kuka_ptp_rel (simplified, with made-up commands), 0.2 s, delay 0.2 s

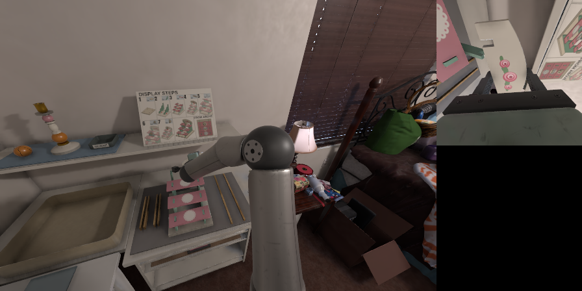R joints 20 27 41 115 -121 49 24, 668 43 275, 87 -30 -39, 44 12 89, 69. Torso joints 468. Camera 19 125 744, 83 -24 -51, -28 -96 0

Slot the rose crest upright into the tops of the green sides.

PTP_REL {A1 -4.91, A2 6.91, A3 -1.54, A4 -1.81, A5 -7.50, A6 11.98, A7 8.39}
GRIP(58.8)
